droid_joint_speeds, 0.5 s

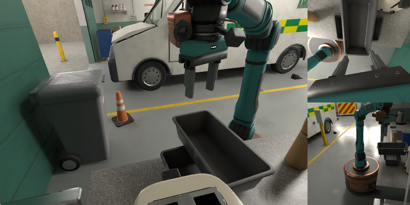R joints -35 5 74 0 102 105, 573 354 247, 0 -1 -100, 94 34 0, 64. Camera 759 698 418, -16 -86 -48, -98 21 -5

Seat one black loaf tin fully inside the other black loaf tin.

[-0.15, 0.03, 0.07, 0.00, -0.12, 0.57, 0.42]
